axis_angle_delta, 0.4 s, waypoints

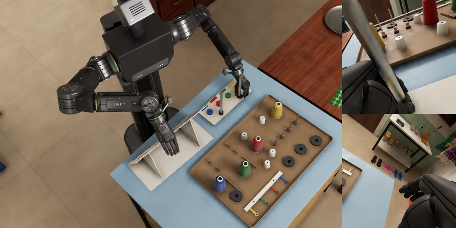R 535 -118 427, 0 0 -100, 100 0 0, 81, tips 13 -10 103, 18 89 104, 3 90 105, -11 90 102, -24 88 86. L 289 403 29, 15 -35 -93, -93 -38 -1, 15, tips 18 -25 105, 20 -52 105, 4 -53 105, -8 -35 48, -18 -34 43. Base. Camera 1224 -348 1763, -50 19 -84, 50 86 -11

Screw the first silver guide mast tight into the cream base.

right position: 0.0 0.0 0.0; rotation: -0.49 0.87 -0.01 0.1
left position: 0.0 0.0 0.0; rotation: -0.13 0.19 -0.97 0.5; gripper: 1.7; thumb: 0.0 0.2 0.0; index: 0.0 -0.2 0.0; middle: 0.0 -0.1 0.0; ring: 0.0 0.1 0.0; little: 0.0 0.1 0.1
base: 0.0 0.0 0.0
